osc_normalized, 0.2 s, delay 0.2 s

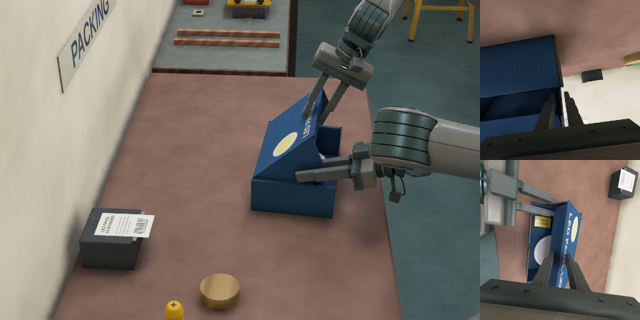R 657 -40 193, 40 1 -92, 92 0 40, 32. L 665 85 112, 96 0 -27, 0 100 1, 22. Base. Camera 532 1480 1041, 16 -83 -54, -98 -19 0

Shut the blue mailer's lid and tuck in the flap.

[-0.045, -0.006, -0.059, -0.005, -0.112, -0.010, 0.51, -0.072, 0.135, 0.044, 0.002, 0.125, 0.004, 0.66, 0.000, 0.000, 0.000]
